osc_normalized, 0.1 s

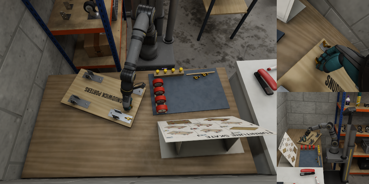R 510 -126 41, -15 5 -99, 93 -32 -16, 8, tips 13 27 105, 20 48 105, 5 46 106. Base. Camera 842 -33 890, -44 -4 -90, 1 100 -5

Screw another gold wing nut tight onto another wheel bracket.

[0.000, 0.000, 0.000, 0.002, 0.004, -0.002, 1.00, 0.000, 0.000, 0.000, 0.000, 0.000, 0.000, 0.000, 0.000, 0.000, 0.000, 0.000, 0.000]
